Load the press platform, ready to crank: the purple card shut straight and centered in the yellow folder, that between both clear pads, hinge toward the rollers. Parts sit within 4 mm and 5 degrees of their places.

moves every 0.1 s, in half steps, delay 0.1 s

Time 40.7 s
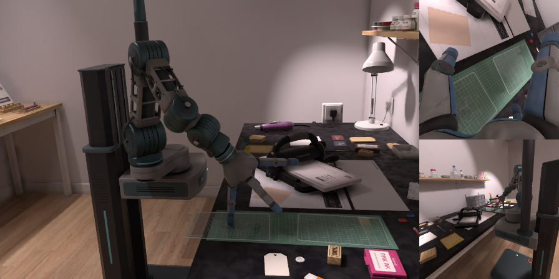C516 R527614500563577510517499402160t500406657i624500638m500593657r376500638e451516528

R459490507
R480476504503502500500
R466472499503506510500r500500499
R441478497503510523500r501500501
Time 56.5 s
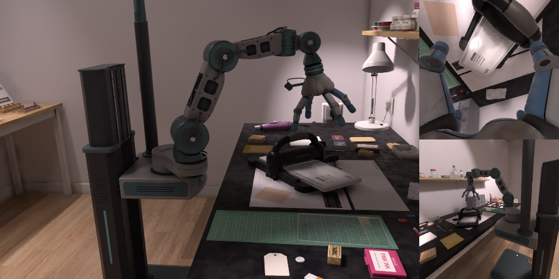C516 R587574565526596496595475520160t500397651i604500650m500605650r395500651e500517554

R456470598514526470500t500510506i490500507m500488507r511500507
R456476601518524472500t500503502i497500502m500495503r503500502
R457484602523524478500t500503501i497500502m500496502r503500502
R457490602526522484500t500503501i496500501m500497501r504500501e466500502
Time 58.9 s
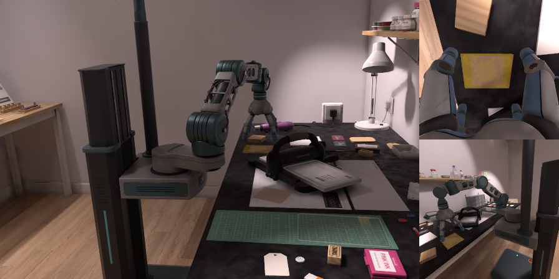C516 R551616672500600500552500415160t500406657i593500657m500594658r407500657e517539608

hold
hold
hold
hold
R502524499e500514500
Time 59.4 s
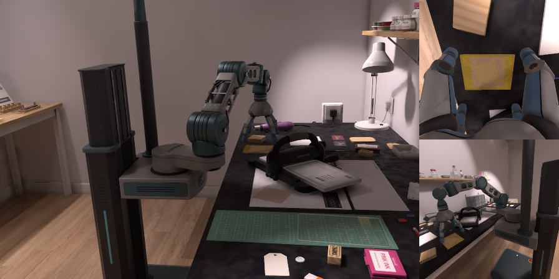C516 R551617672500600500552500415160t500406657i593500657m500594658r407500657e517540608

R502546499499498498500e498524504
R502552499
R500544500
R499540498
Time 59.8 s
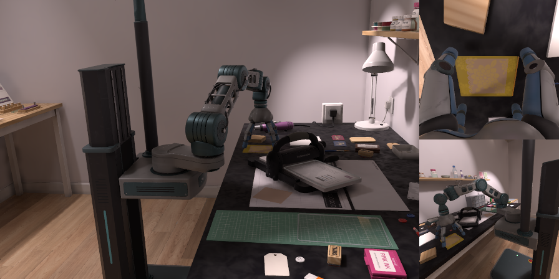C516 R551626671500600499553499415160t500406657i593500657m500594658r407500657e518544610

R500532500
R500518500
R500506500
hold
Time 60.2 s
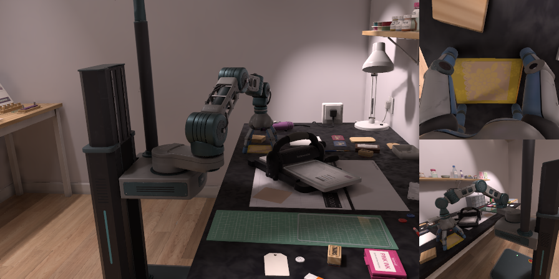C516 R551630671500600500553500415160t500406657i593500657m500594658r406500657e518545610

hold
Rt500511500i495500500m500489500r506500500
hold
Rt500506500i494500500m500493500r506500500
Rt500502501i496500501m500498501r504500502
Ri496500502m500497502r505500503
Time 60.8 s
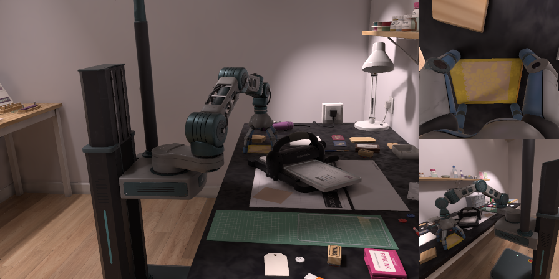C516 R551630671500600500553500415159t500411657i590500657m500590657r408500657e518545610

Rt500503502
R483500501m500496502
R452496501500496500500
R426494501500494500500
R419496502500494500500
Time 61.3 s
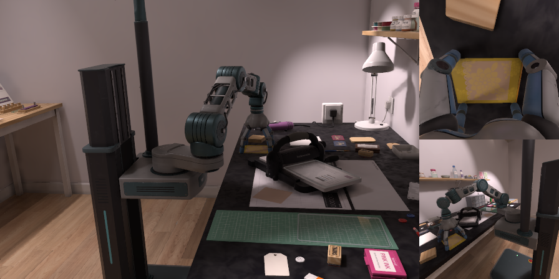C516 R542630672500600500555500416157t500413658i589500658m500588658r410500658e513543609

R422500502500496500500
R423500501500496500500
R440500500500496500500
R470502501
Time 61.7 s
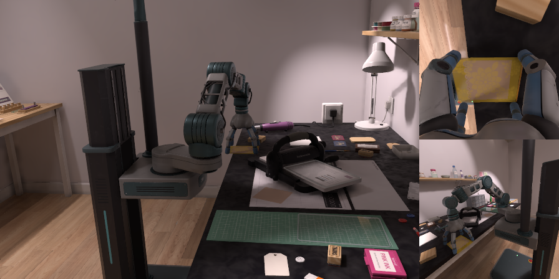C516 R527629672501600501557500418155t500413658i588500658m500587658r411500658e505539607

R493502501
hold
hold
hold
R501484502
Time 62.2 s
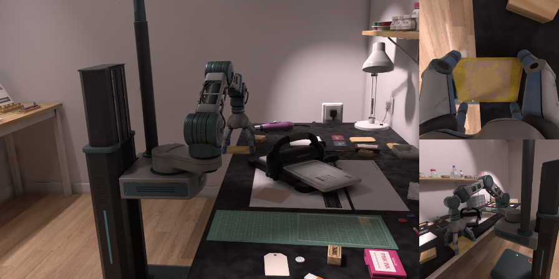C516 R526629672501600500557500418155t500413658i588500658m500587658r411500658e505539607

R500462500t500499500i500500501m500501500r501500500e496494493
R500438500t500495500i504500500m500505500r497500500
R502428499t500493499i506500499m500507499r494500499
R500450500
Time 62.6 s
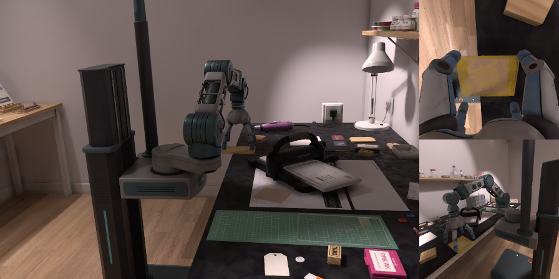C516 R526620672501600501557500418160t500410658i590500659m500590658r411500659e504536605

Rr497500499
hold
hold
R462508508t500495497i505500497m500505497r495500497
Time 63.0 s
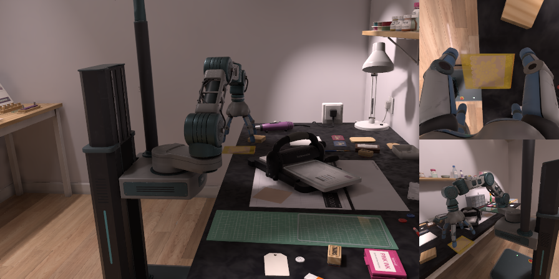C516 R526616672501600500557500418160t500407657i593500658m500593658r407500658e504535605

R425516512
R411518514500498500500t500496498r496500498
R419516512m500501499
R430518513
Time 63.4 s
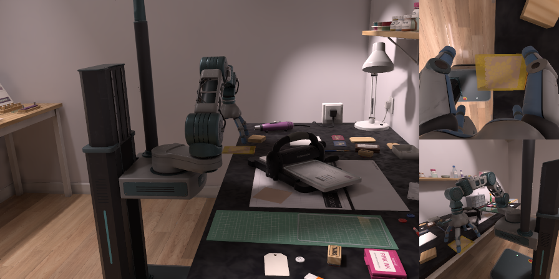C516 R512619674501600500558500418160t500402655i597500655m500598655r402500655e498534606

R442520511
R467514504
R487506500
hold
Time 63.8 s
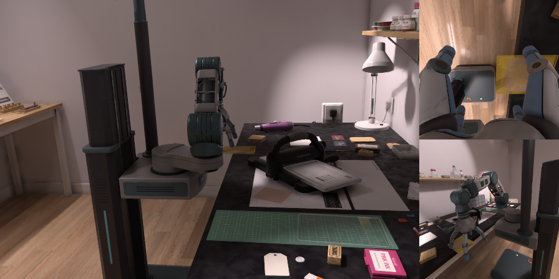C516 R502622676501600500558500418160t500402655i598500655m500598655r402500655e495535608

hold
hold
R491524502
R480548504
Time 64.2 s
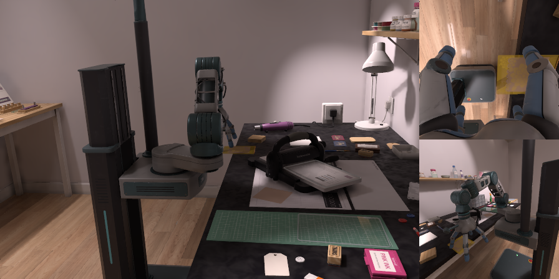C516 R501624676500600500558500418160t500402655i598500655m500598655r402500655e495535608

R483556504
R493546501
R500526500
hold
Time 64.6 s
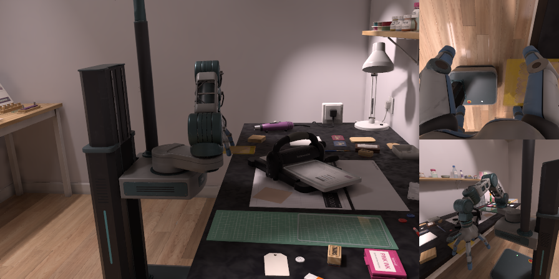C516 R499634677500600500558500418160t500402655i598500655m500598655r402500655e494539611

hold
hold
Rt500510503i490500503m500490503r513500503
hold
Rt500509502i491500502m500490502r509500502
